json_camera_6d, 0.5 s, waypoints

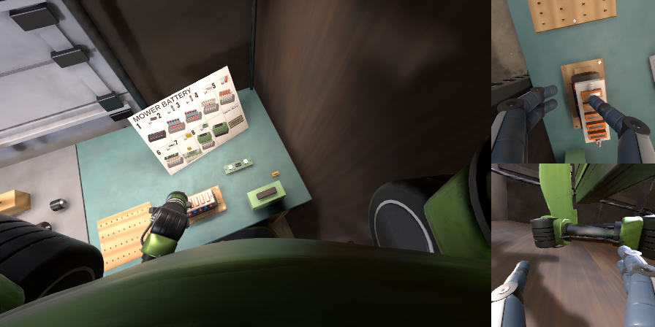R 229 248 459, 3 -25 -97, 9 97 -24, 126, tips 0 -75 146, 12 74 147, -12 74 147. L -223 178 802, -9 39 92, -11 -92 38, 45, tips 0 32 145, 12 -31 147, -12 -30 146. Base. Head -7 68. Camera 1794, 0 -37 -93
{"right": {"position": [0.229, 0.248, 0.459], "rotation": [-0.995, 0.082, -0.057, 0.094, 0.965, -0.245], "gripper": 0.126, "thumb": [0.000, -0.075, 0.146], "index": [0.012, 0.074, 0.147], "middle": [-0.012, 0.074, 0.147]}, "left": {"position": [-0.223, 0.178, 0.802], "rotation": [-0.990, 0.066, -0.126, -0.109, -0.919, 0.378], "gripper": 0.045, "thumb": [0.000, 0.032, 0.145], "index": [0.012, -0.031, 0.147], "middle": [-0.012, -0.030, 0.146]}, "base": [0.000, 0.000, 0.000], "head": [-0.120, 1.191]}

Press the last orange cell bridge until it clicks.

{"right": {"position": [0.229, 0.248, 0.459], "rotation": [-0.995, 0.082, -0.057, 0.094, 0.965, -0.245], "gripper": 0.126, "thumb": [0.000, -0.075, 0.146], "index": [0.012, 0.074, 0.147], "middle": [-0.012, 0.074, 0.147]}, "left": {"position": [-0.222, 0.186, 0.822], "rotation": [-0.990, 0.066, -0.127, -0.110, -0.920, 0.377], "gripper": 0.045, "thumb": [0.000, 0.032, 0.146], "index": [0.012, -0.031, 0.147], "middle": [-0.012, -0.031, 0.146]}, "base": [0.000, 0.000, 0.000], "head": [-0.121, 1.189]}
